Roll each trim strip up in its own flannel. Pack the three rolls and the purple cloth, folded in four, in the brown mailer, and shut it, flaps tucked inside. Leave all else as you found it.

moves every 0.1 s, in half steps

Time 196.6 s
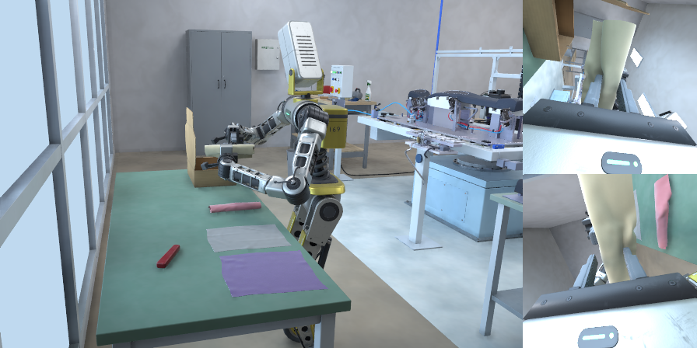C514 R472589716509517402498599517047e497595834 L463589716491484598502401484028e530606626

R502504482502500499500e488506485
R501502491e493502492
hold
R500500500
hold
R500500500500500500493
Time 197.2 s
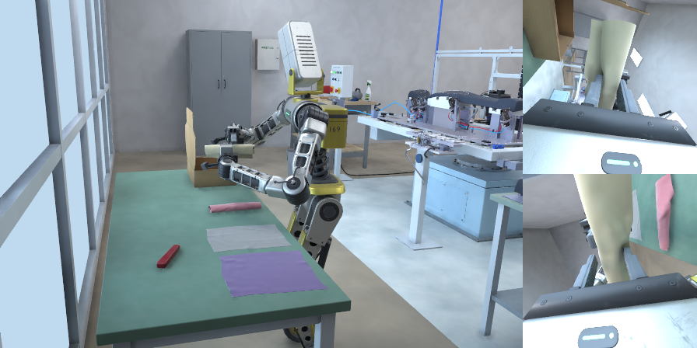C514 R472589714509518402499598518047e496595832 L463589716491484598502401484028e530606626

hold
R500500500500500500493
R500500500500500500493
R500500500500500500493
R500500500500500500493
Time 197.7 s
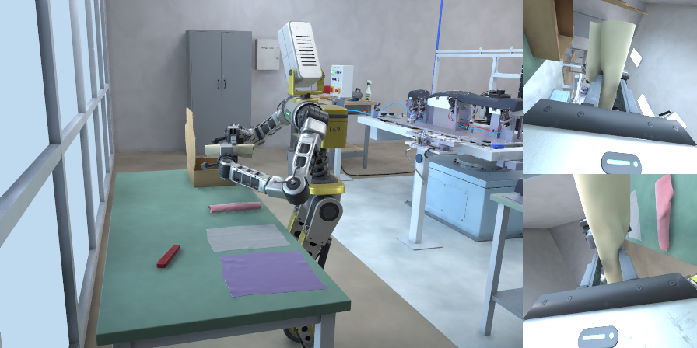C514 R472589714509518402499598518031e496595832 L463589716491483598501401483028e530606626

R500500500500500500493
hold
R500498500500500500493
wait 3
L500502500500500500518
hold
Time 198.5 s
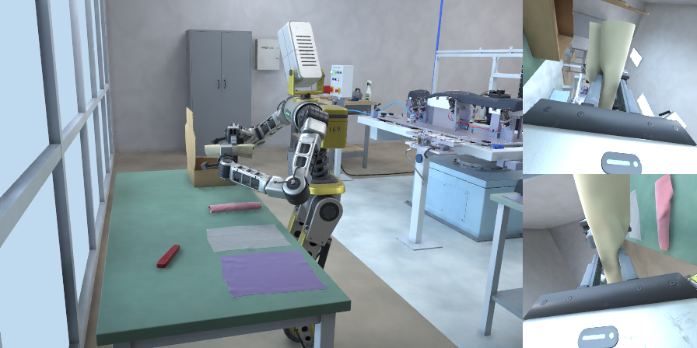C514 R472589714509518402499598518030e496595832 L463589716491483598501401483030e530606626

hold
hold
hold
hold
hold
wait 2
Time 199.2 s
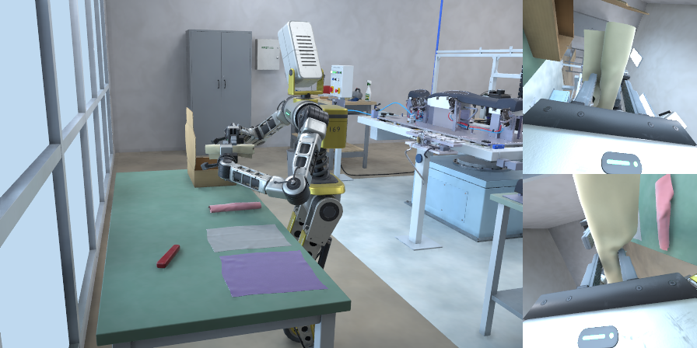C514 R472589714509518402499598518030e496595832 L463589716491483598501401483046e530606626

L501500491
L502502480
L502506470
L504506463
L503506461
